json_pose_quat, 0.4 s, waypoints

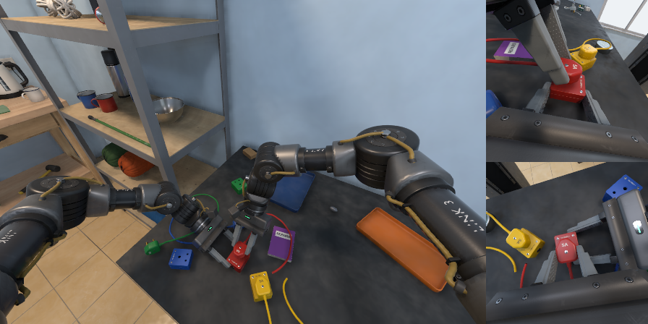R 422 19 863, -44 25 -86, 51 86 -1, 37. L 416 46 819, -46 -77 -45, -86 51 0, 59. Base. Camera 135 3 1430, 77 3 -64, 4 -100 0
{"right": {"position": [0.422, 0.019, 0.863], "rotation": [0.257, -0.254, -0.930, -0.065], "gripper": 0.037}, "left": {"position": [0.416, 0.046, 0.819], "rotation": [0.455, 0.420, -0.741, 0.258], "gripper": 0.059}, "base": [0.000, 0.000, 0.000]}

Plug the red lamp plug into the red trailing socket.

{"right": {"position": [0.423, 0.019, 0.839], "rotation": [0.248, -0.257, -0.932, -0.065], "gripper": 0.001}, "left": {"position": [0.416, 0.047, 0.818], "rotation": [0.455, 0.421, -0.741, 0.258], "gripper": 0.050}}
